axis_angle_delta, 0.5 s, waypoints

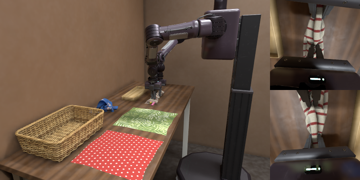R 440 -49 20, 0 14 -99, 100 0 0, 18. L 442 55 29, 1 -14 -99, -100 0 -1, 7. Base. Camera 28 1334 489, 38 -88 -29, -92 -39 -3

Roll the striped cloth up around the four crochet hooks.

right position: 0.1 0.0 0.0; rotation: -0.25 0.72 0.64 0.1; gripper: 1.6
left position: -0.1 0.0 1.4; rotation: 0.34 0.90 -0.27 0.3; gripper: 2.1
base: 0.0 0.0 0.0
